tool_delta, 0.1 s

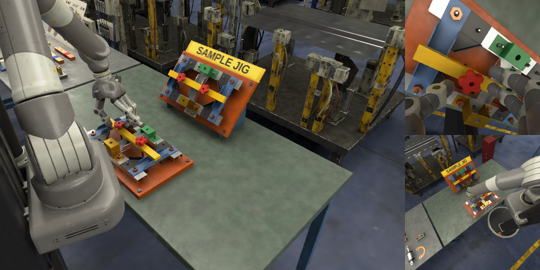R -314 693 1001, 17 98 -12, 94 -20 -27, 54, tips 0 -42 176, 30 35 178, 0 35 178, -30 118 163. Base. Camera 812, 1 60 80, 100 -1 0

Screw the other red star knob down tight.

R500501499499502488496t500504500i500501500m500500500r500506495 B500500500
